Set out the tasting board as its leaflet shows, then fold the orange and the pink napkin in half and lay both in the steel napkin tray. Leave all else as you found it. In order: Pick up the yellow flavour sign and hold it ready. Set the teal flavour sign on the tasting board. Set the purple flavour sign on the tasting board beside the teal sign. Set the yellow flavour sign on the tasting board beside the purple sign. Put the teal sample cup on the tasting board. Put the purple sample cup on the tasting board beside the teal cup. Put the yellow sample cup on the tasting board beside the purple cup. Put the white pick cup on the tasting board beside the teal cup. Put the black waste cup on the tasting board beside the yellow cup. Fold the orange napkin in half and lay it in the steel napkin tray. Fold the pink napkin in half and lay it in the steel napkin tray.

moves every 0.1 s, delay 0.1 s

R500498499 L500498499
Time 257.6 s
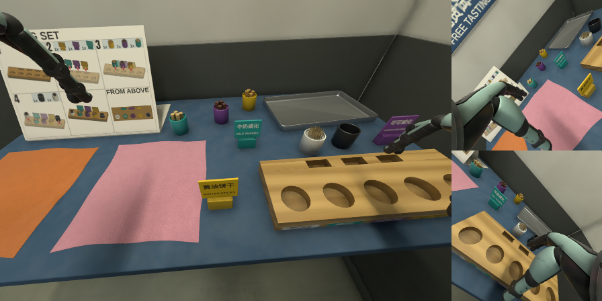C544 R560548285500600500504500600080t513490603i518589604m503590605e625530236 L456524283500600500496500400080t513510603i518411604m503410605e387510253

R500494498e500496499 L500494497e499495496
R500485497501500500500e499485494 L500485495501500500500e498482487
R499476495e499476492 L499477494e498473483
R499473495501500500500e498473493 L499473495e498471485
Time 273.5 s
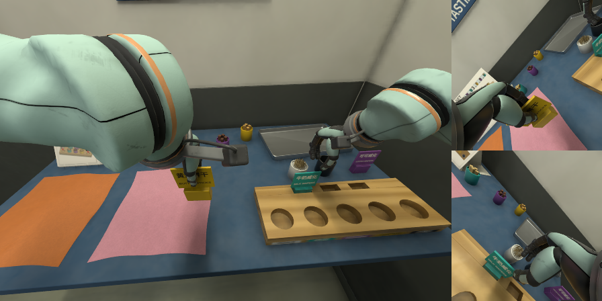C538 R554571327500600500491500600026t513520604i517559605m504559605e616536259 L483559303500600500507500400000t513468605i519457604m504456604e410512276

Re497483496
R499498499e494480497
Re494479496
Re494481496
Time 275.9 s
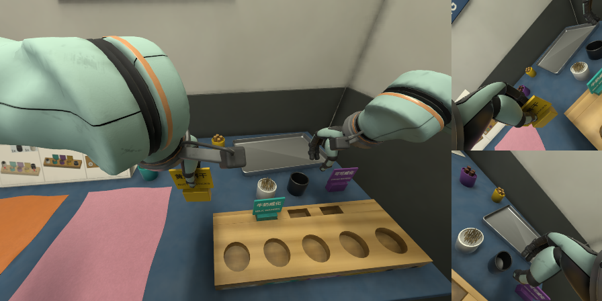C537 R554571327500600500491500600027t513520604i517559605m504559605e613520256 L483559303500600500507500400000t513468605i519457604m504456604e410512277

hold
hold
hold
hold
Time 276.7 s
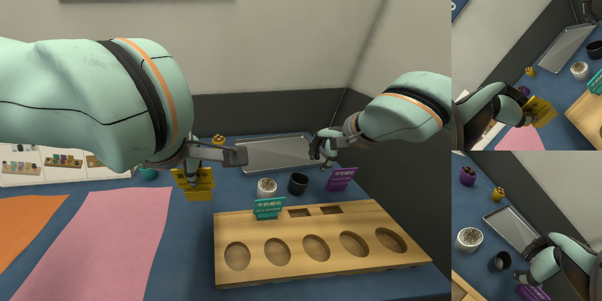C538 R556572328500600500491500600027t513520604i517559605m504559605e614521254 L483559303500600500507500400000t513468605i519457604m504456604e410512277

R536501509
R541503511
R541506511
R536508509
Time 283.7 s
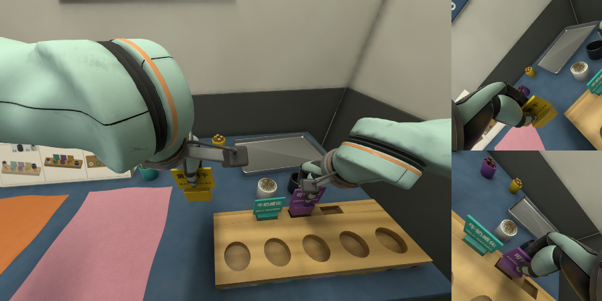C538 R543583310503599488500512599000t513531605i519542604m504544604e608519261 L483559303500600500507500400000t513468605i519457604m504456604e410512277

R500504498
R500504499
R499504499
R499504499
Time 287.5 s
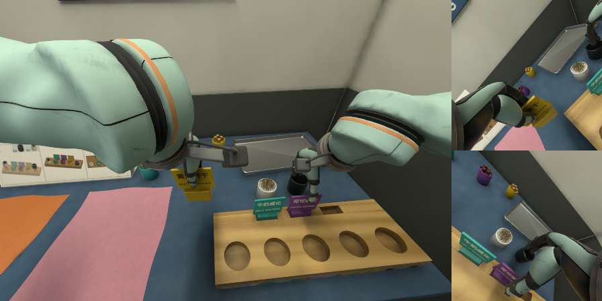C538 R537574316502600491501509600070t512498604i518580605m504581606e601516265 L483559303500600500507500400000t513468605i519457604m504456604e409512277

R468496530506502501500e468498524
R475498524506502501500
R482499516505501501500
R491500507
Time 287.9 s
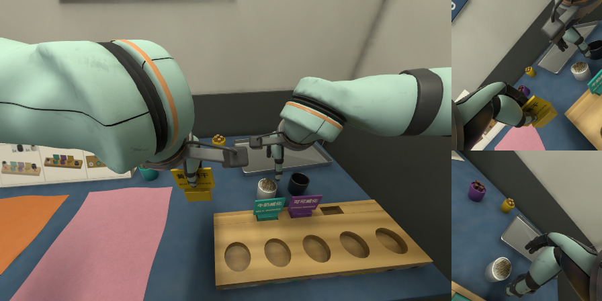C538 R525572328501600498504502600070t512498604i518580605m504581606e589515273 L483559303500600500507500400000t513468605i519457604m504456604e410512277

R498499501
hold
hold
R500499499 B500500499
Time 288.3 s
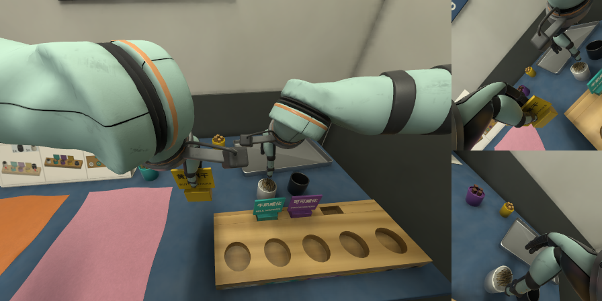C538 R523572330500600500504500600070t512498604i518580605m504581606e589515273 L483559303500600500507500400000t513468605i519457604m504456604e410512277

B498502491
B493505477
B489509461
B485512448
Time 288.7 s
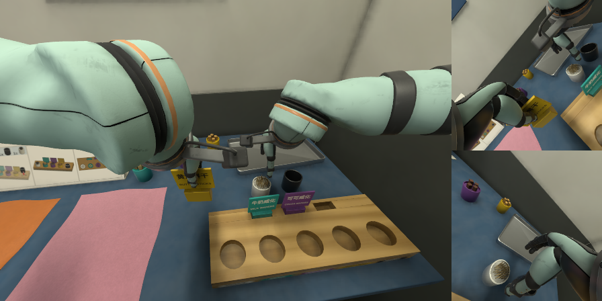C538 R523573329500600500504500600070t512498604i518580605m504581606e589515273 L483559303500600500507500400000t513469605i519457604m504456604e410512276

B483514439
B482515435
B482515435
B483514439
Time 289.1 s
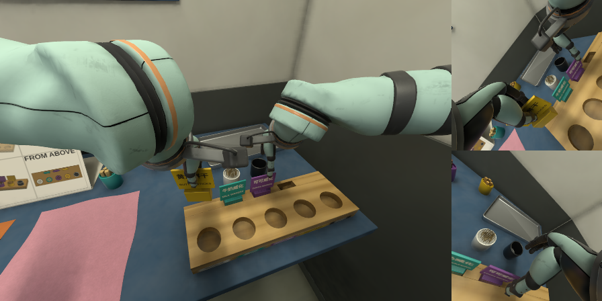C538 R523573330500600500504500600070t512498604i518580605m504581606e587515277 L483559303500600500507500400000t513469605i519457604m504456604e408512276

B485512448
B489509460
B493506476
hold
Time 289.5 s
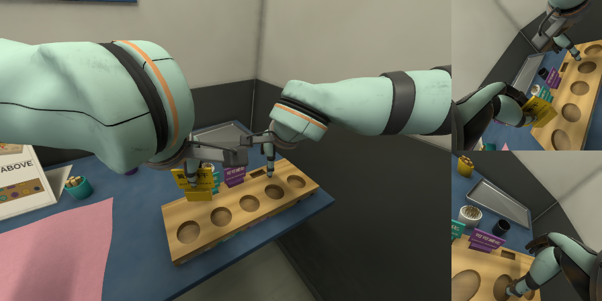C537 R523573330500600500504500600070t512498604i518580605m504581606e589516275 L483559304500600500507500400000t513469605i519457604m504456604e410513278

hold
hold
hold
hold
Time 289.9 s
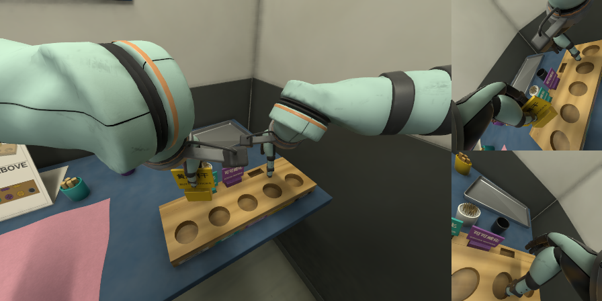C538 R523573330500600500504500600070t512498604i518580605m504581606e589515273 L483559303500600500507500400000t513469605i519457604m504456604e410512277

R515498497
R531499496 L501499501
R543499495 L510498509500497500500
R550498495 L519497518500494500500
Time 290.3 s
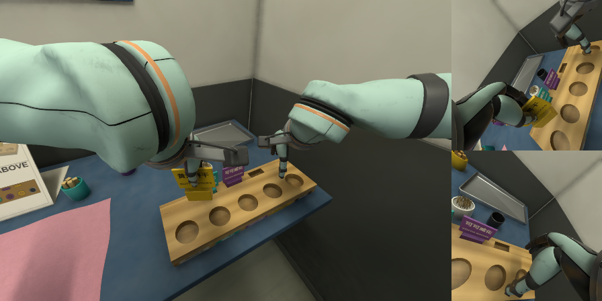C538 R538573329500600500504500600070t512498604i518580605m504581606e599517268 L486559306500600500510500401000t513469605i519457604m504456604e412512278

R553498495 L526497527500492500500
R552498495 L530497532501490500500
R549498495 L531497534501489500500
R546498495 L531497535501489500500
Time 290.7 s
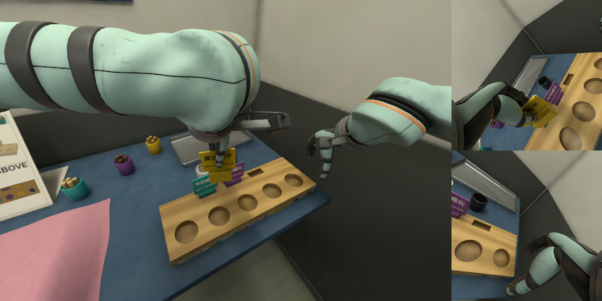C538 R558572327500600500504500600070t512498604i518580605m504581606e614521254 L497559319500600499524499403000t513469605i519457604m504456604e428512284

R536498496 L531498535501489499500
R524498497 L531500534501489499500
R511498498 L530503535502490500500
L528507534502490500500
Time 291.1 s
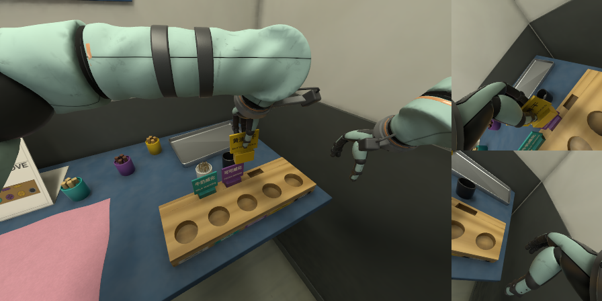C538 R570573326500600500504500600070t512498604i518580605m504581606e619524247 L513560338499600499541499409000t513469605i519457604m504456604e450516287

L524516528502491499500
L518527521502494499500
L510534512502497499500
L504536504502498499500
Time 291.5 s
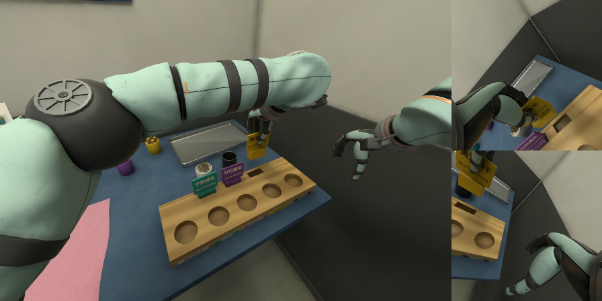C538 R570572326500600500504500600070t512498604i518580605m504581606e619524247 L519571346499600499549500413000t513469605i519457604m504456604e465526288

L500530500
L499521499
L499510499
hold
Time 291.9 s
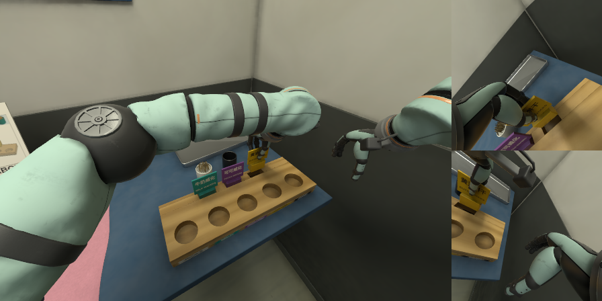C538 R570572326500600500504500600070t512498604i518580605m504581606e619524247 L520581346500600500549501413000t513469605i519457604m504456604e465531290

hold
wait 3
L498498498
L497498498
hold
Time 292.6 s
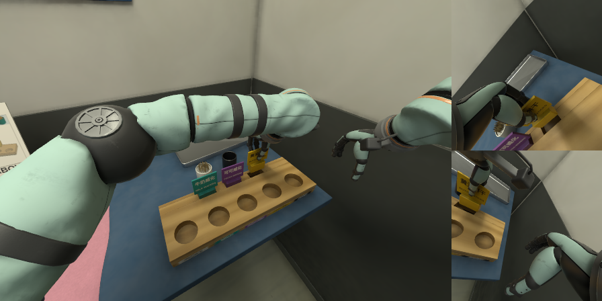C538 R570572326500600500504500600070t512498604i518580605m504581606e619524247 L520581346500600501549501413000t513469605i519457604m504456604e464531290

hold
hold
L499498498498499500500
L499499498495498501500
L499500499493497501500
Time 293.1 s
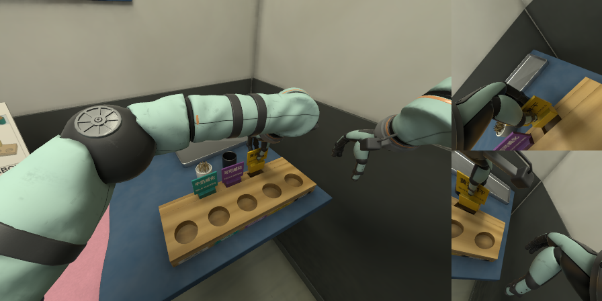C538 R570572326500600500504500600070t512498604i518580605m504581606e619524247 L520581346500600498550499414000t513469605i519457604m504456604e466532290

L499500499492497500500
L498501499494497500500
L498503498
L499504498
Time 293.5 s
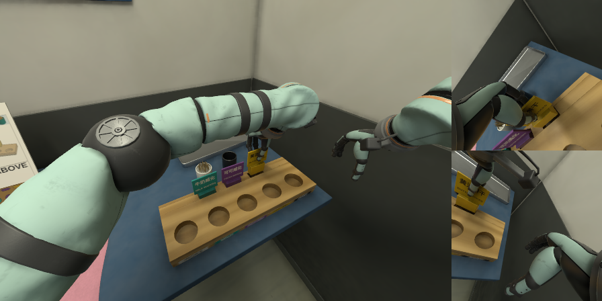C538 R570572326500600500504500600070t512498604i518580605m504581606e619524247 L520582346499599488554490417000t513469605i519457604m504456604e469534289

L499503498
L498503498
L498504499
L499504499
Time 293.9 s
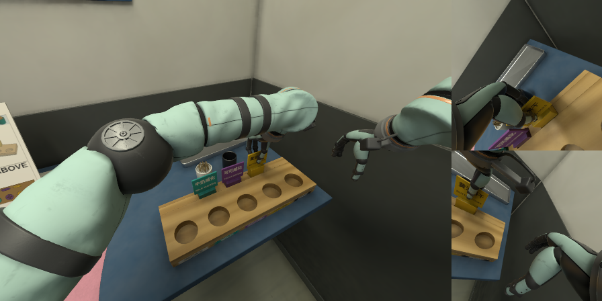C538 R569572326500600500504500600070t512498604i518580605m504581606e619524247 L520585346499599488554491416000t513469605i519457604m504456604e469536289

L499504498
L498504498
L498503498
L499503499
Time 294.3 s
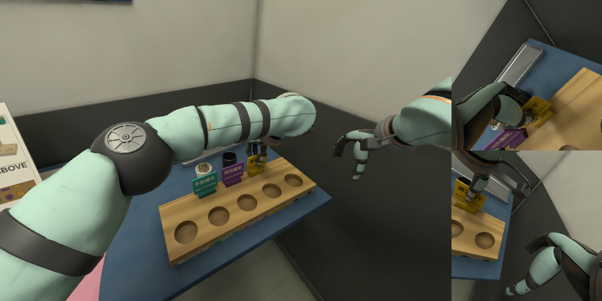C538 R570572326500600500504500600070t512498604i518580605m504581606e619524247 L520587346499599488554491416000t513469605i519457604m504456604e469537290

L499501499
hold
hold
Lt499498499i499499500m500500499
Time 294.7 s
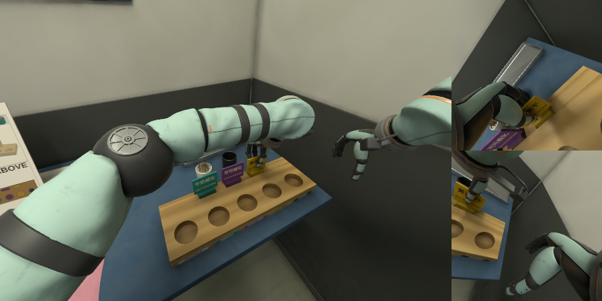C538 R570572326500600500504500600070t512498604i518580605m504581606e619524247 L520588346499599488554491416000t513469605i519457604m504456604e469537290

Lt500499500i500501500m500501500
Lt500501500i500499500m500499500
Lt500501500i501499500m500499500
Lt500502500i500498500m500498500
